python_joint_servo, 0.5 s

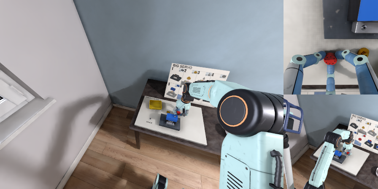R joints -17 37 83 -4 48 -52, 527 166 33, 0 1 -100, 34 94 1, 24, tips 0 -21 146, 18 9 146, -17 9 145. Torso joints 165. Base. Camera 51 246 664, 60 30 -74, 45 -89 0
arm.servo_j([-0.291, 0.650, 1.456, -0.065, 0.846, -0.900])
arm.gripper.move(0.024)
arm.move_thumb(0.000, -0.021, 0.146)
arm.move_index(0.018, 0.009, 0.146)
arm.move_middle(-0.017, 0.009, 0.145)
torso.move(0.165)
base.move(0.000, 0.000, 0.000)

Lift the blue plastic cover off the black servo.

arm.gripper.move(0.036)
arm.move_thumb(0.000, -0.030, 0.146)
arm.move_index(0.025, 0.014, 0.146)
arm.move_middle(-0.024, 0.014, 0.146)
